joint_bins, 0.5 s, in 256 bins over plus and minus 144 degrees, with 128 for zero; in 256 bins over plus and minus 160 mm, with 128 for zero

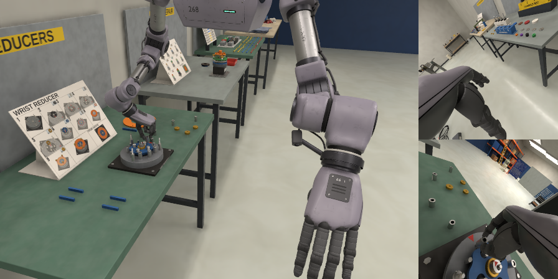R joints -41 24 112 51 -91 -126, 42 -312 87, -3 1 -100, -64 77 3, 4, tips 15 32 124, 21 58 126, 5 44 66, -12 42 59, -27 39 53. L joints 22 23 86 23 -72 -2, 592 425 300, 0 0 -100, -100 0 0, 96, tips 15 12 123, 26 -105 124, 5 -106 125, -16 -106 122, -40 -102 103. Torso joints 732. Base. Camera 1010 416 692, -81 -36 -46, -42 91 3

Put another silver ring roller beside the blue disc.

129 126 125 127 128 126 0 128 128 128 128 127 128 128 128 128 128 128 128 128 128 128 128 128 128 128 128 128 255 128 128 128 128 128 128 128 128 128 128 128 128 128 128 128 128 128 128 128
